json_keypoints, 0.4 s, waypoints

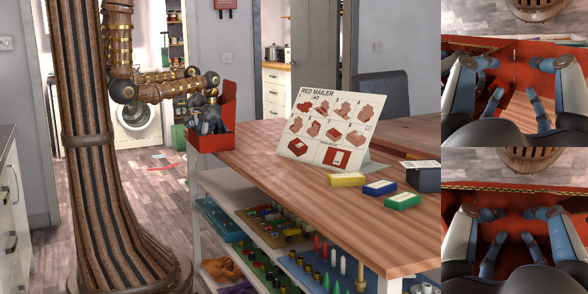R 419 -75 19, -1 -1 -100, 66 75 -1, 61, tips 0 -43 178, 39 0 177, 0 38 176, -39 -1 177. L 406 86 48, 6 -35 -93, -72 63 -28, 87, tips 0 55 179, 53 -1 178, -1 -52 179, -55 0 179. Base. Camera -43 -2086 512, 23 94 -24, 97 -25 -5
{"right": {"points": [420.2, -73.0, 138.9, 392.8, -105.3, 19.5, 446.2, -43.9, 18.3], "thumb": [0.0, -43.0, 177.5], "index": [38.5, -0.3, 176.6], "middle": [-0.3, 38.0, 176.3], "ring": [-39.2, -0.6, 176.9]}, "left": {"points": [399.1, 128.5, 159.7, 367.1, 119.7, 32.4, 444.9, 52.2, 62.9], "thumb": [0.0, 54.6, 179.0], "index": [52.9, -1.3, 178.4], "middle": [-1.3, -52.4, 178.8], "ring": [-54.5, -0.2, 179.0]}, "base": [0.0, 0.0, 0.000]}

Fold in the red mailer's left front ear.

{"right": {"points": [418.4, -74.3, 129.5, 390.3, -107.7, 9.5, 447.6, -41.9, 9.5], "thumb": [0.0, -43.1, 178.3], "index": [42.6, -0.3, 178.0], "middle": [-0.3, 42.0, 178.3], "ring": [-42.7, -0.3, 178.2]}, "left": {"points": [398.5, 144.5, 160.7, 365.3, 137.4, 32.8, 445.9, 66.9, 64.5], "thumb": [0.0, 54.9, 179.4], "index": [55.5, -1.6, 179.0], "middle": [0.9, -56.0, 178.8], "ring": [-54.8, -0.3, 179.2]}, "base": [-0.1, 0.1, 0.000]}
